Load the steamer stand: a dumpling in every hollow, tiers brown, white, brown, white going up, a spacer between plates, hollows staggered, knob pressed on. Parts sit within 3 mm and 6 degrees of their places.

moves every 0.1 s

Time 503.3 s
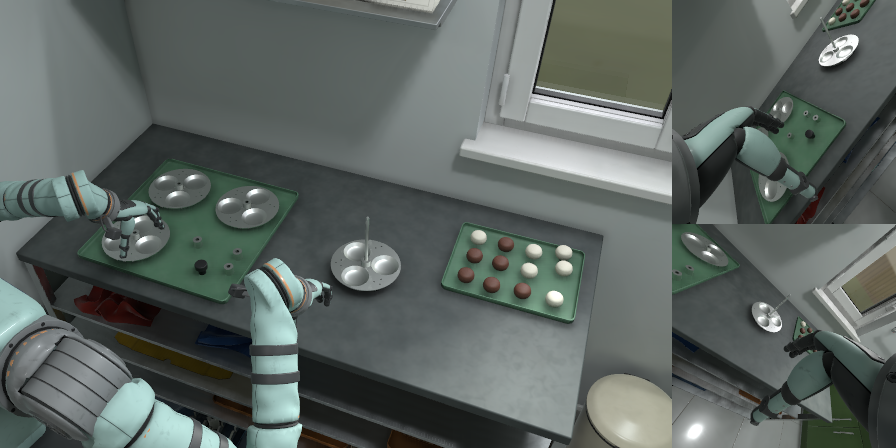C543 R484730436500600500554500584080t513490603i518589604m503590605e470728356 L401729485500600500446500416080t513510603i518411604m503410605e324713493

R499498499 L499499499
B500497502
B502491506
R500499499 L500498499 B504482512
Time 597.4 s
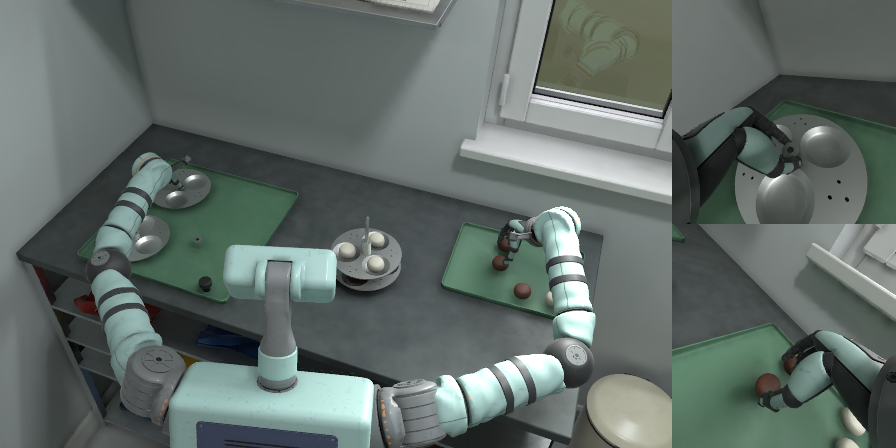C543 R594773521470595499498500600036t513506605i513573606m506536562e603753428 L391780590537588530563500423009t513478604i514449606m505463558e378752484

L502482497m500500497
L506473493500501500500
L517470484500504500500
L529471475500506500500m500500498
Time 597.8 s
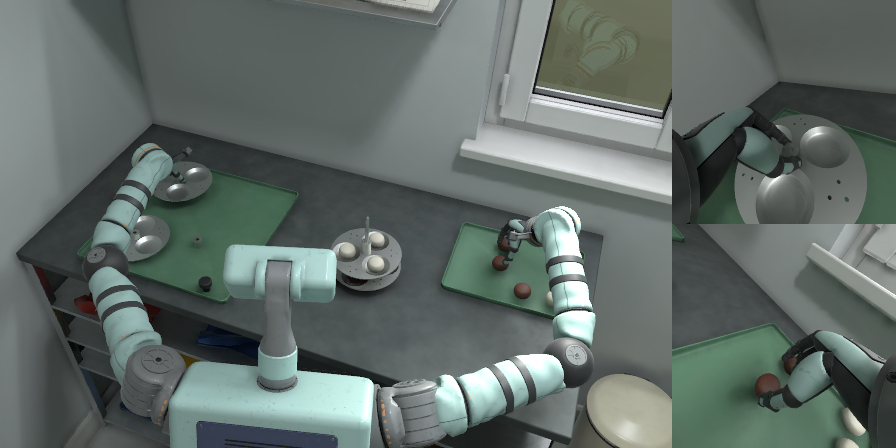C543 R594773521470595499498500600036t513506605i513573606m506536562e603753428 L395771587538588529561500421009t513478604i513449605m505463555e377748483

L536476469500507500500e488490492
L540480467500508500500e490490492
L541483466500509499500m500499498
L541483466499509499500
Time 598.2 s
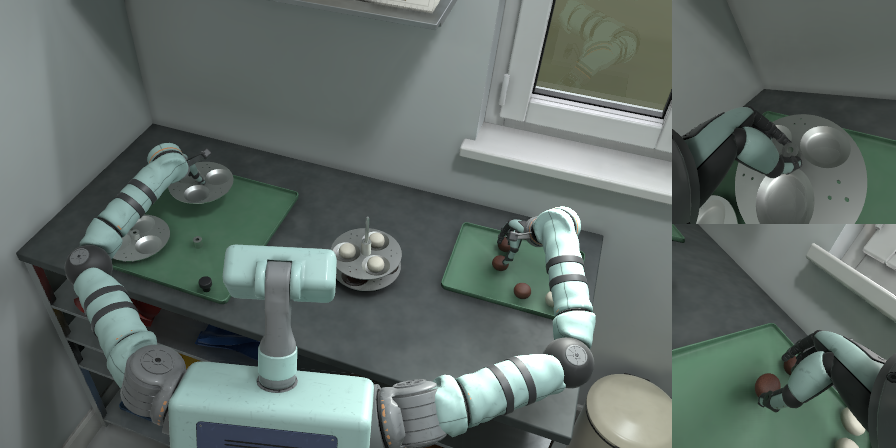C543 R594773521470595499498500600036t513506605i513573606m506536562e603753428 L413762574541588526552501415009t513478604i513449605m505463554e371744479

L541483466499509500500
L541482466499509500500
L541483466499509499500
L542482466500509499500
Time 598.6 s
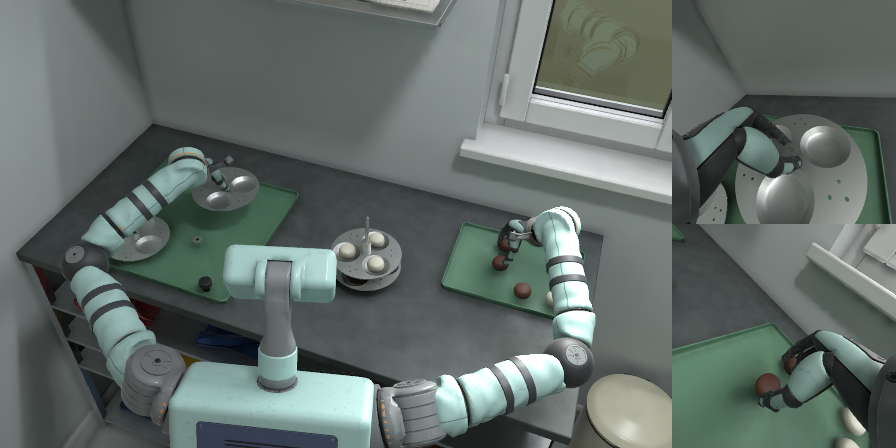C543 R594773521470595499498500600036t513506605i513573606m506536562e603753428 L431755559543588520541500409009t513478604i513449605m505462552e371740478

L541482467500509500500
L541482467499509500500
L541483467499509499500
L541483466500509499500
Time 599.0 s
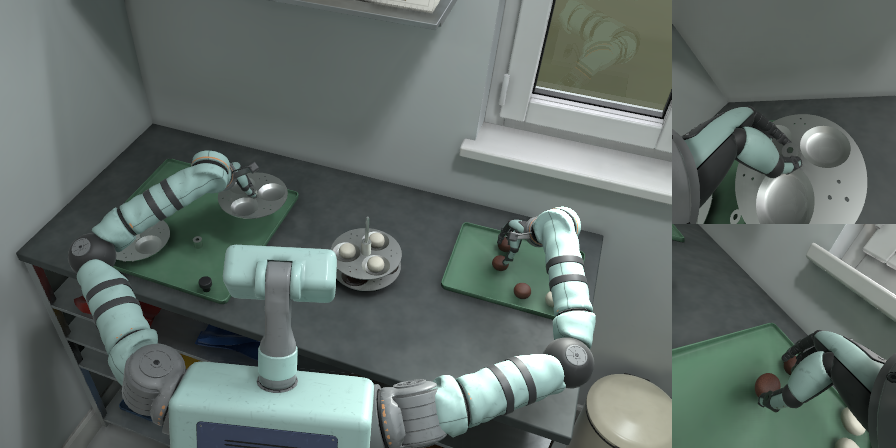C543 R594773521470595499498500600036t513506605i513573606m506536562e603753428 L450749545546588514528500404009t513478604i513449605m505462552e375736480

L540482467500509500500
L541482467499509500500
L541483467499509500500
L540483467500508499500
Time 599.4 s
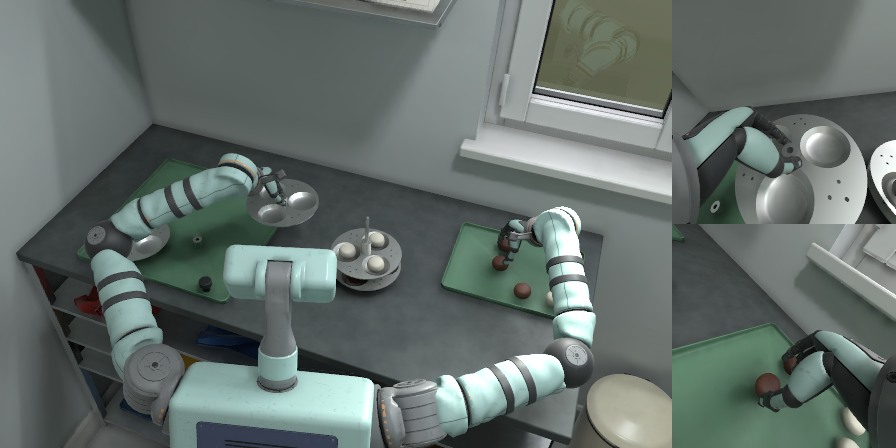C543 R594773521470595499498500600036t513506605i513573606m506536562e603753428 L468742531547588507515500401009t513478604i513449605m505462552e384730484

L537483468500508499500
L534484470500508500500
L527487477500506500500
L518490484500504499500
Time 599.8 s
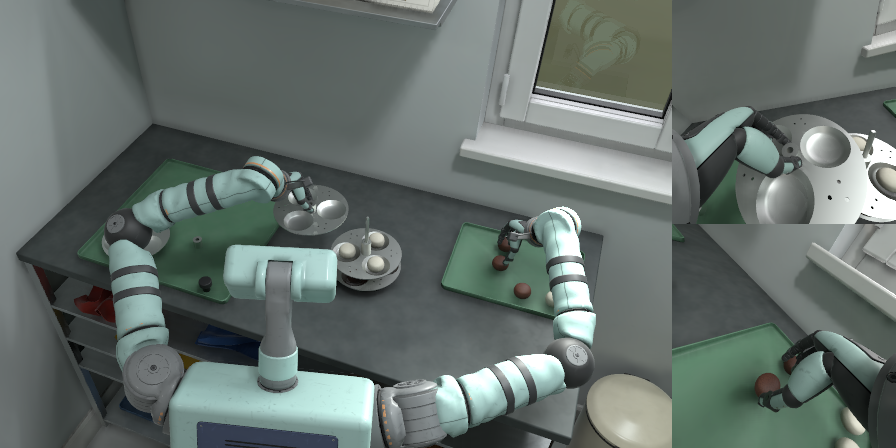C543 R594773521470595499498500600036t513506605i513573606m506536562e603753428 L484736519547588503505500400009t513478604i513449605m505462552e395724485

L508494491
hold
hold
hold
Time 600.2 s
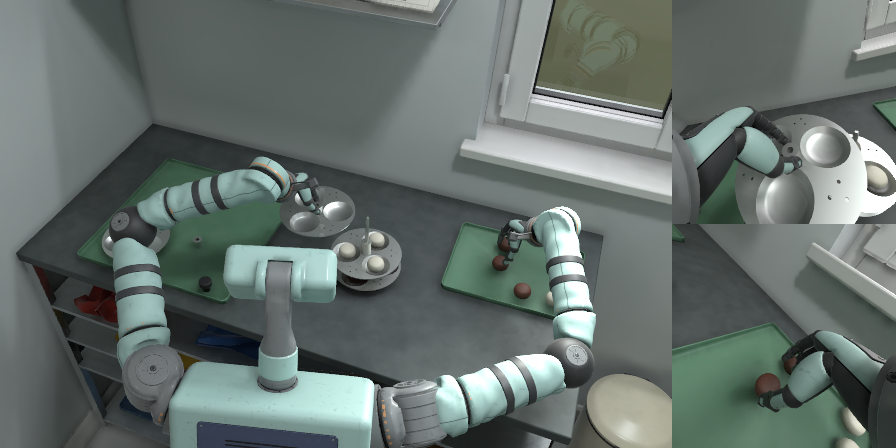C543 R594773521470595499498500600036t513506605i513573606m506536562e603753428 L486735517548588502503500400009t513478604i513449605m505462552e396723486

hold
hold
hold
hold
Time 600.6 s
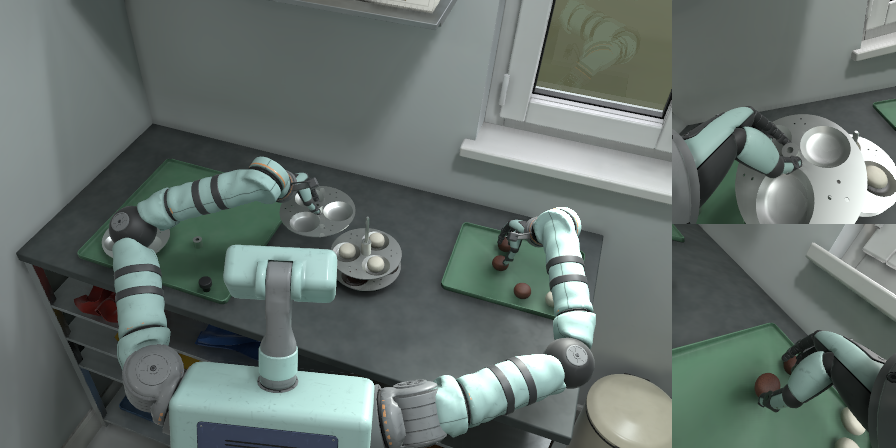C543 R594773521470595499498500600036t513506605i513573606m506536562e603753428 L487735517548588502503500400009t513478604i513449605m505462552e396723486

L498499499
Lt503489497
hold
hold
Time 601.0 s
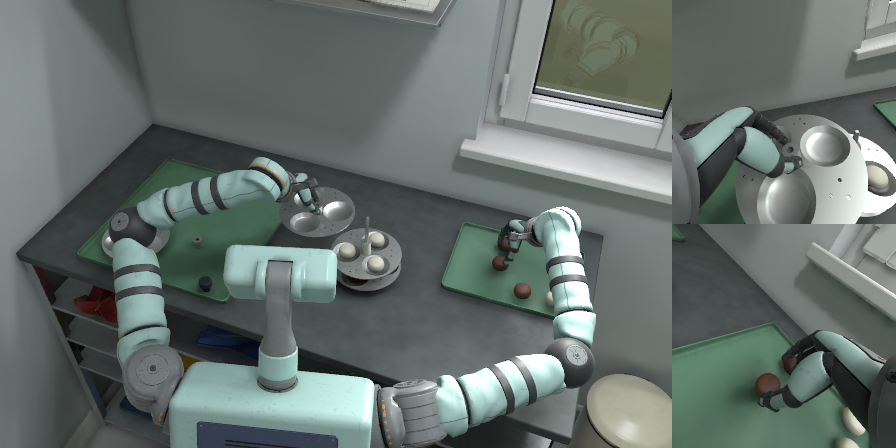C543 R594773521470595499498500600036t513506605i513573606m506536562e603753428 L486735517548588502503500400009t514478604i513449605m505462552e396724486

L511498499
L524498499500499501500
L536498499
L542498499500499501500t500489497i502510497
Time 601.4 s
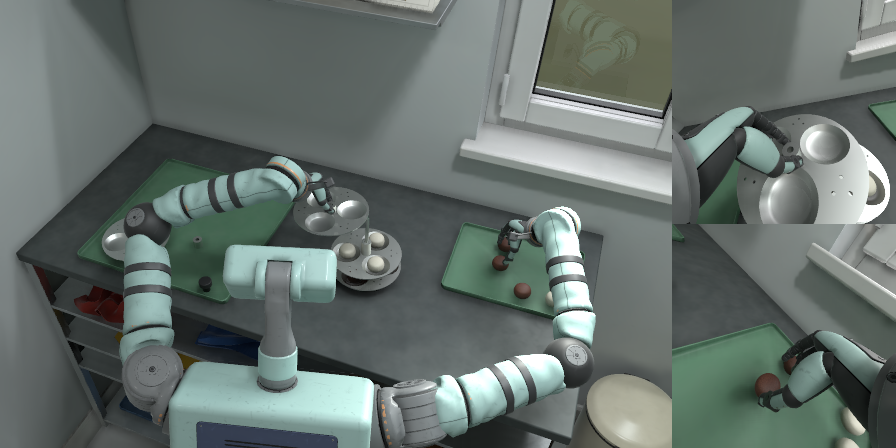C543 R594773521470595499498500600036t513506605i513573606m506536562e603753428 L496735518547588502504500400009t514478604i513449605m505462552e406722487

L541497499501498501500
L535498498
L524501498
L514504499
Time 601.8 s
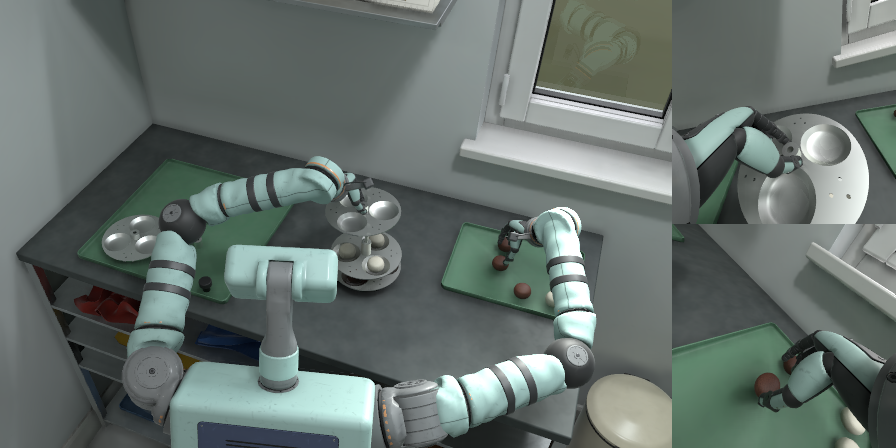C543 R594774521470595499498500600036t513506605i513573606m506536562e603753428 L512736518545589503506500400009t514477604i514449606m505462552e422720487

L505507499
L500508499
L499507499
L499506499
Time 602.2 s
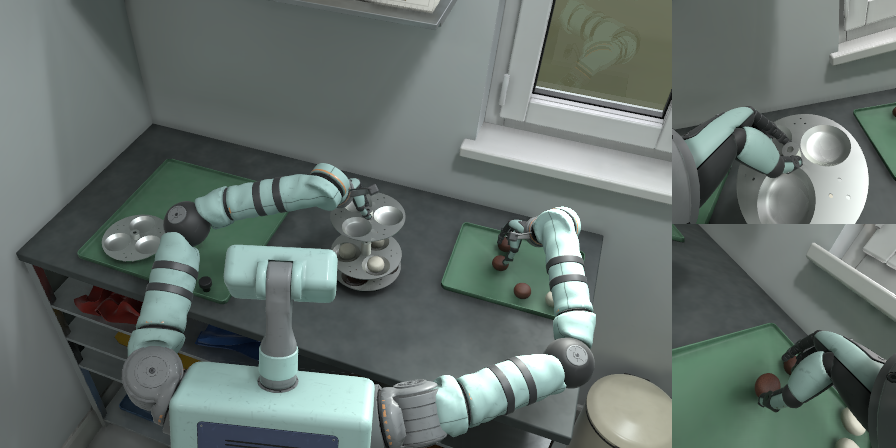C543 R594773521470595499498500600036t513506605i513573606m506536562e603753428 L514740518546589503506500400009t514477604i514449606m505462552e423722487

L499506499
L498506499
L498507499
L498510499
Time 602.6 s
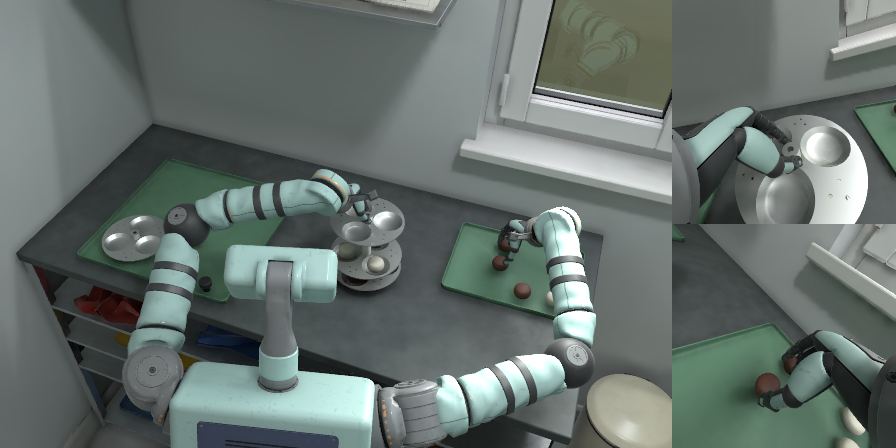C543 R594773521470595499498500600036t513506605i513573606m506536562e603753428 L514743518546589503506500400009t514477604i514449606m505462552e422724488

L499519498
L499526499
L499524499
L498520499
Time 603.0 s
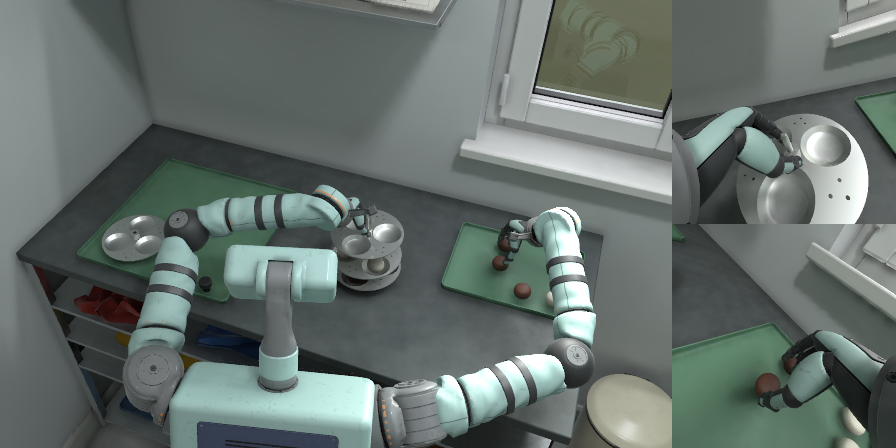C543 R594774521470595499498500600036t513506605i513573606m506536562e603753428 L514754518546589503506501400009t513477604i514449606m505462552e421729490

L499514499
L499508498
L498504499
L498500499
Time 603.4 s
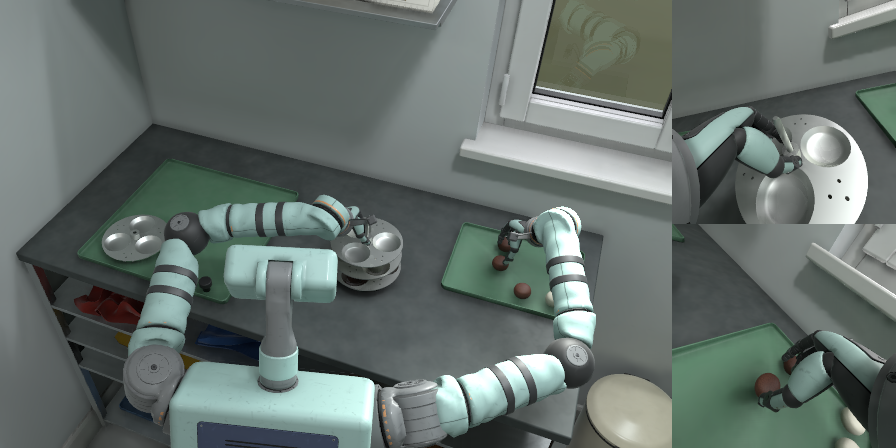C543 R594773521470595499498500600036t513506605i513573606m506536562e603753428 L514759518546589503506501400009t513477604i514449606m505462552e421732491

hold
hold
R499502499t500503500 L499499499t501492498i501508497
R499506499t500505500i500497500 Lt500497499i500503499
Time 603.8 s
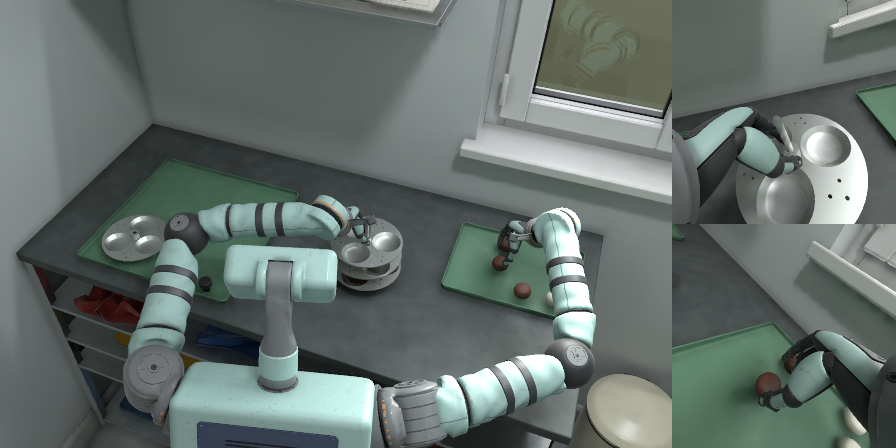C543 R594775521470595499498500600035t513507605i513573606m506536562e603753428 L514759518546589503506500400009t513478604i514449606m505462552e420732491

R499509498 L499498499t500501500i500499500
R499510498t500504500e500509501 L499496499t500501500i500499500
R499508499t500504500i500497500e499510502 L497494499t500502500i500498500
R499507499t500504500e499509503 L494492499t500502500i500498500
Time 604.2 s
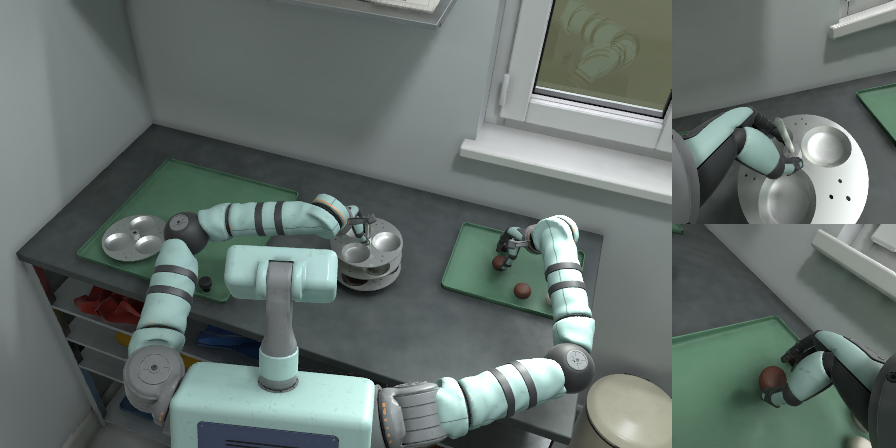C543 R594779521470595499498500600028t513512605i513569606m506536562e603756427 L513758518546589503506500400013t513480604i513446606m505462552e420732491

R499505498t500504500i500496500 L486488498t500506500i500493500m500500501
R499505498t500504500i500495500 L477488498t500510500i500488500m500501505
Rt500504500i500495500 L466488500i500489499m500501507
Rt499504500i500494500 L456492503t499504500m500501506
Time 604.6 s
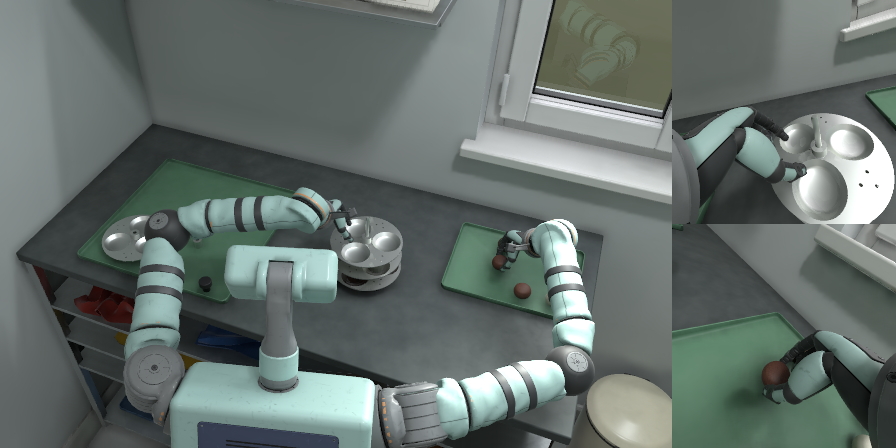C543 R594782521470595499498500600021t513516605i513564606m506536562e603757426 L501753518546589503506501400026t513488604i513435605m505463558e411730490

Rt499504500i500493500 L451500506i499497500m500500505
Rt500502499i500496499 L450506508t500499500
Rt501506499i501493498m500500499 L450510510499501500500m500500502
R499498499t501509498i501491498m500500497 L450511510
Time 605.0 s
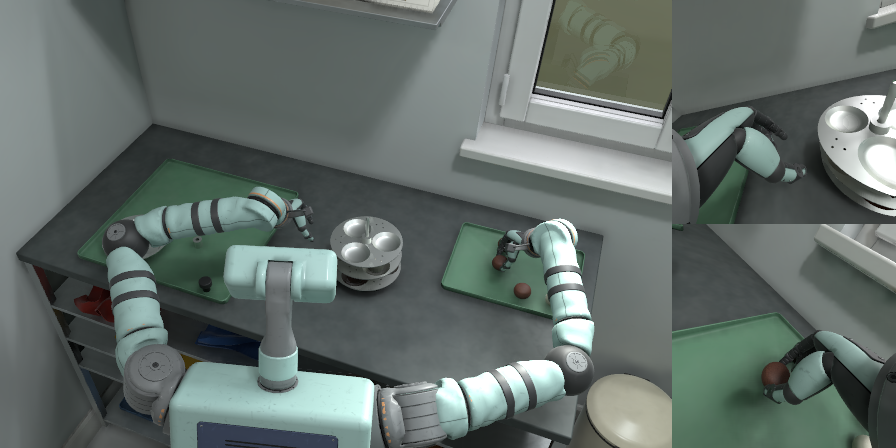C543 R594782521470595499498500600019t513517604i513561605m506537561e603757426 L480757522547588502505500400027t513488604i512433606m505464562e390734487

R499496499 L449511510
R499492499t501510498m500500497 L450510509
R497483499i501492498m500500497 L450510509500501500500
R493474498 L450511510
